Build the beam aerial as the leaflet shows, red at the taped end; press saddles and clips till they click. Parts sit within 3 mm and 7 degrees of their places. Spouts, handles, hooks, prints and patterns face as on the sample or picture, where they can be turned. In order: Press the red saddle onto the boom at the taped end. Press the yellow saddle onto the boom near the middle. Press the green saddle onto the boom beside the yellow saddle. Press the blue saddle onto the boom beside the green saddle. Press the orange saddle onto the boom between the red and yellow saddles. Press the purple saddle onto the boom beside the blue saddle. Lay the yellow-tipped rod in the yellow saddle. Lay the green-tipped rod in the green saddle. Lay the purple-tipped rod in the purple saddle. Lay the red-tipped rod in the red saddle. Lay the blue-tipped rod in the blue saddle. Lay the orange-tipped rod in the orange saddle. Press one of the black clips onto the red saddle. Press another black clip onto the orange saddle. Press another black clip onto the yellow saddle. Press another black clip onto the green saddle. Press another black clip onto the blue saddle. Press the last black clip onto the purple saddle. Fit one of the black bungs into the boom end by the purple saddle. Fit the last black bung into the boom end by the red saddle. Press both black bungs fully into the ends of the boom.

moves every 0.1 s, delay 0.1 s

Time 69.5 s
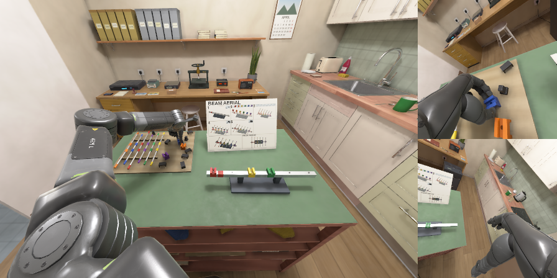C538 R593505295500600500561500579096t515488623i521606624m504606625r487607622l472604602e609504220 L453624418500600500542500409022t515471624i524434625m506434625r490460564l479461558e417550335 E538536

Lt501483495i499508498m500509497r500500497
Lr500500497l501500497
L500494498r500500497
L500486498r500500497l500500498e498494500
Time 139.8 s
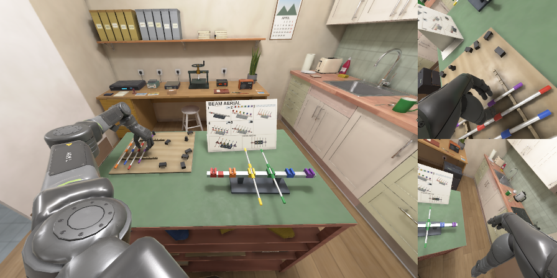C538 R594505295500600500561500579096t515488623i521606624m504606625r487607622l472604602e609504220 L406624396474597499403474498024t515473625i524433626m506434625r490460566l479461559e404558325 E538536

L500510499
hold
L502499499500500499500
Lt500497500i500504500m500502500
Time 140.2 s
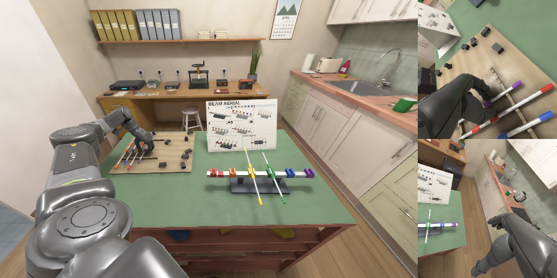C538 R594505295500600500561500579096t515488623i521606624m504606625r487607622l472604602e609505220 L406627396475597499403475497024t515473625i524434626m506434625r490460566l479461559e405559326 E538536

L501499499t500494500i500506500m500504500
L500500499i500506500m500504500
Lt500495500i500506500m500505500
Lt500495500i500506500m500505500
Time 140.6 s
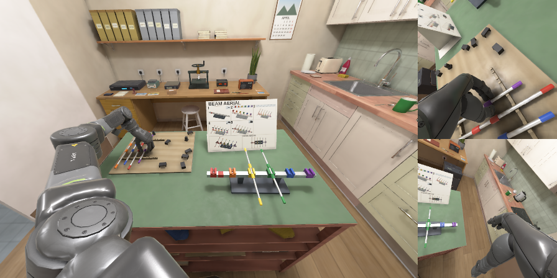C538 R594505295500600500561500579096t515488623i521606624m504606625r487607622l472604602e609504220 L406627396475597499403475497011t515466625i524441626m506440625r490460566l479461559e405559326 E538536

Lt500495500i500507500m500505500
Lt500499500i500507500m501500500
Lt501494498i499503498m500502499
Lt501487496i498505497m500504498r500500498l500499498
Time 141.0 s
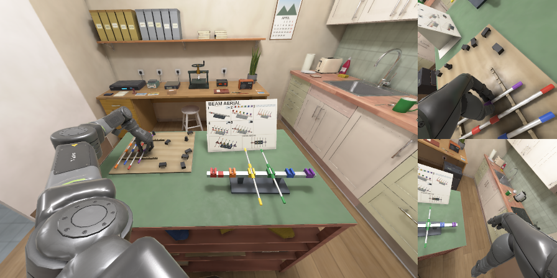C538 R594505295500600500561500579096t515488623i521606624m504606625r487607622l472604602e609505220 L406627396475597499403475497008t515466625i525445627m507441625r490460566l479461559e405559326 E538536

Lt502481493i497508496m499507497r500500497l501500497
Li498509496r500500497l501500497
Li498510496m499509496r500500497l501499497
L501494499r500500497l501500498
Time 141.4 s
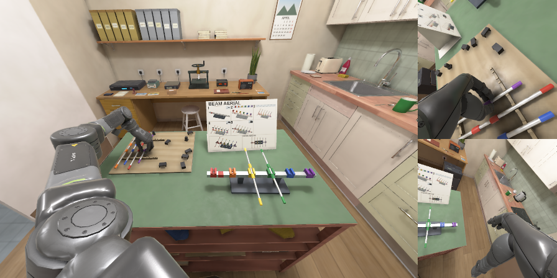C538 R594505295500600500561500579096t515488623i521606624m504606625r487607622l472604602e609504220 L406627396475597499403475497006t515464624i524444626m506442625r490460562l479460555e405559326 E538536

L501486499t502483494r500500497l500500498
L501474499500500502500r500500497l500500498
L502463498498500504500
L506456497496499508500r500499497l500499498
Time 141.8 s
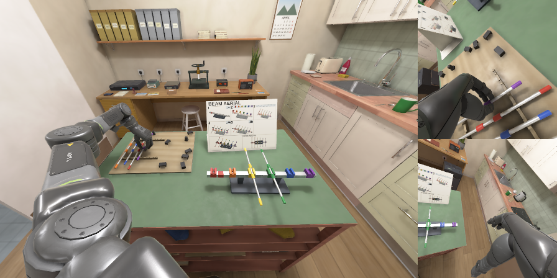C538 R594505295500600500561500579096t515488623i521606624m504606625r487607622l472604602e610505220 L406617396472596498404471498006t515464624i524444626m506442625r491460559l479460553e404557325 E538536

L512454496493498512500
L521455492493498513500
L531458487495499509500r499499499l500499499
L540465481
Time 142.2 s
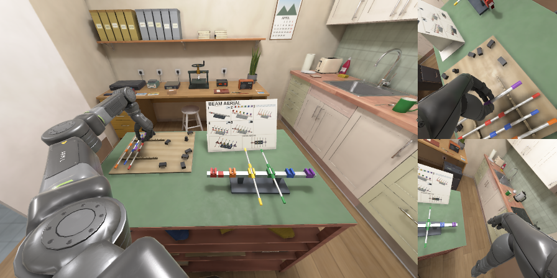C538 R594505295500600500561500579096t515488623i521606624m504606625r487607622l472604602e609504220 L414600392459590490409458499006t515464624i524444626m506442625r490458557l478459551e404554325 E538536

L547475476500501500500
L551486473501501498500r500498499l500499500
L553494472501501498500
L555498472501500497500
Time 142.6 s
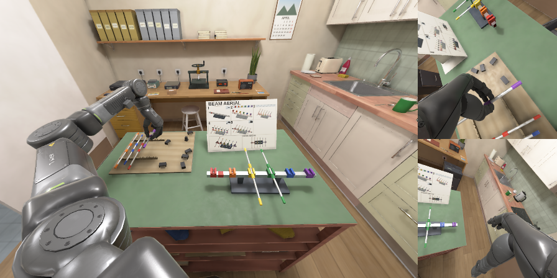C538 R594505295500600500561500579096t515488623i521606624m504606625r487607622l472604602e609504220 L431595384459591492409459499006t515464624i524444626m506442625r490457556l478458551e400552322 E538536

L556499473501501497500
L555499473501501497500
L556499473501501497500
L555499472501500497500
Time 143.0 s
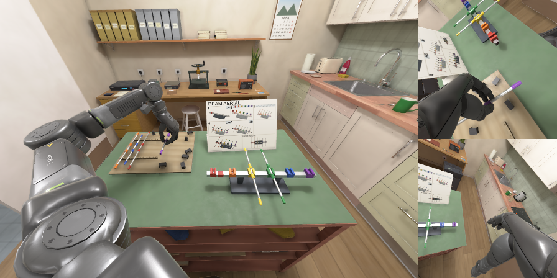C538 R593505295500600500561500579096t515488623i521606624m504606625r487607622l472604602e609504220 L456595373462592494407462500006t515464624i524444626m506442625r490457556l478458551e401553322 E538536

L555499473502500498500e509500511
L555499473502501498500
L555498473502501497500
L554499474501501497500
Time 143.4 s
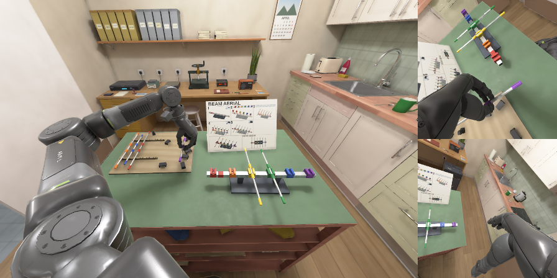C538 R593505295500600500561500579096t515488623i521606624m504606625r487607622l472604602e609504220 L478595363465594497406465499005t515464624i524445625m506442625r490457556l478458551e406553327 E538536

L555499475501501498500
L556499477501501498500
L557499478502501498500e534503521
L557498481502501497500
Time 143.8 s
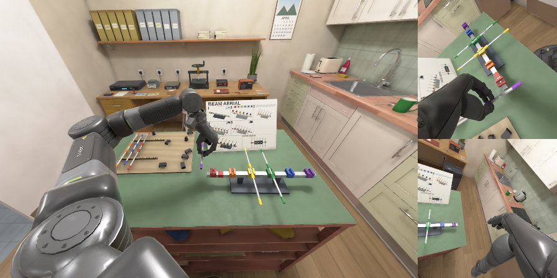C538 R593505295500600500561500579096t515488623i521606624m504606625r487607622l472604602e609504220 L497595355467594499406467500005t515464624i524445625m506442625r490457556l478458551e418556336 E538536

L557498483502501497500
L558499485
L559499486502500498500
L559498487502501498500
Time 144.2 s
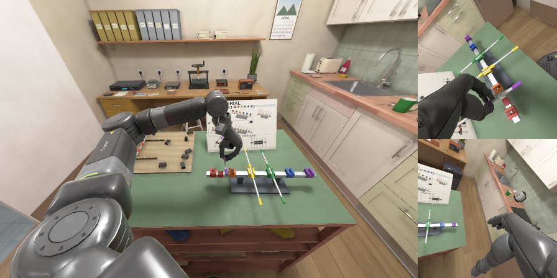C538 R593505295500600500561500579096t515488623i521606624m504606625r487607622l472604602e609504220 L523595349470595501405470500005t515464624i524445625m506442625r490457556l478458551e437557343 E538536

L558498488502501497500e550499509
L558498489502501497500e552497506
L559499489503501497500e554497503
L559499489e555499499
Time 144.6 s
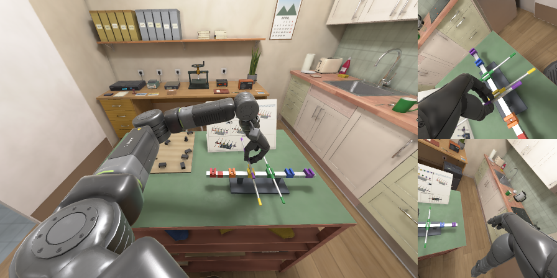C538 R593505295500600500561500579096t515488623i521606624m504606625r487607622l472604602e609504220 L543595346472596504404472501005t515464624i524445625m506442625r490457556l478458551e458556346 E538536

L558498489502501498500e554499495
L558498489502501497500e554497492
L558499489503501497500e554498488
L558499489e554496484
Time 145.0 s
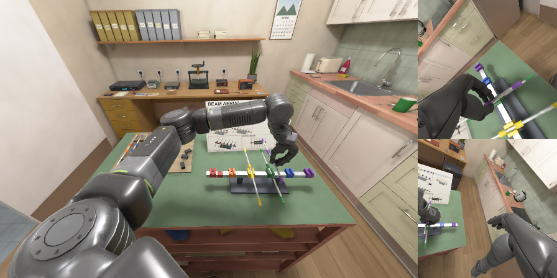C538 R593505295500600500561500579096t515488623i521606624m504606625r487607622l472604602e608504220 L570595342475597507403475501005t515464624i524445625m506442625r490457556l478458551e479555343 E538536

L558499489502501497500e554496480
L555502489503501495500e548499479
L551505490505502492500e536501481
L542509491507503489500e524508486
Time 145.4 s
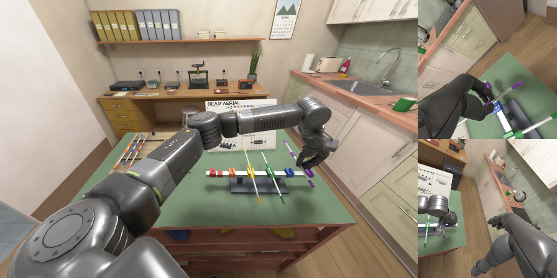C538 R593505295500600500561500579096t515488623i521606624m504606625r487607622l472604602e608504220 L591596338482598512402481502005t515464624i524445625m506442625r490457556l478458551e498554336 E538536

L534513493508503486500e509512493
L523516495508503485500e500516499
L514517497506503487500
L507515499504502492500
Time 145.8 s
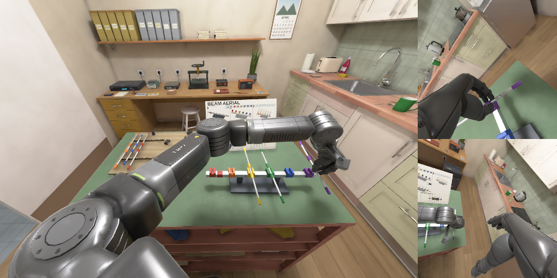C538 R593505295500600500561500579096t515488623i521606624m504606625r487607622l472604602e608504220 L601602336498598521400496505005t515464624i524445625m506442625r490457556l478458551e500560334 E538536

L503513499502501496500
L501509499
L499505499
hold
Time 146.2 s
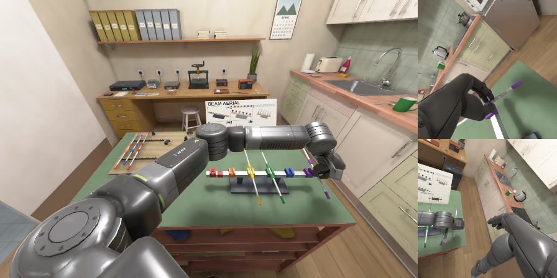C538 R593505295500600500561500579096t515488623i521606624m504606625r487607622l472604602e608504220 L602606336501597522400500506005t515464624i524445625m506442625r490457556l478458551e500563334 E538536

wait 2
L499499500
L499500500500499500500
L498503500501497499500
L497507499502494498500
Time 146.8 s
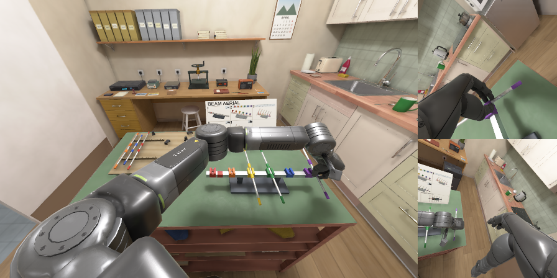C538 R593505295500600500561500579096t515488623i521606624m504606625r487607622l472604602e608504220 L602607336501597523400500504005t515464624i524445625m506442625r490457556l478458551e500563334 E538536

L497510499502494498500
L498511499502496499500t501483494i497510496
L499507501
L499504500500499500500
